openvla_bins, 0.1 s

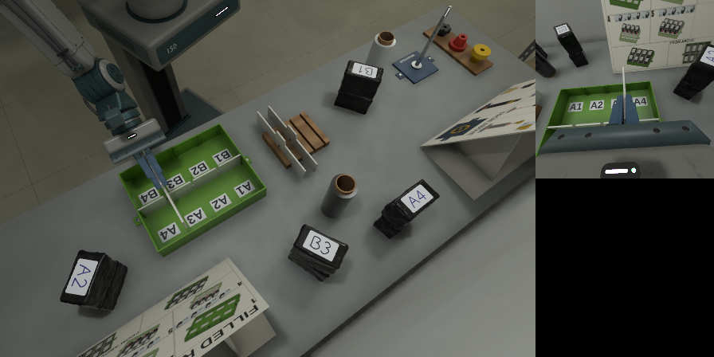R -227 7 669, 43 87 24, -83 49 -26, 3. Camera 741, 3 -45 -89

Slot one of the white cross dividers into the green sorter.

128 130 131 128 128 128 1
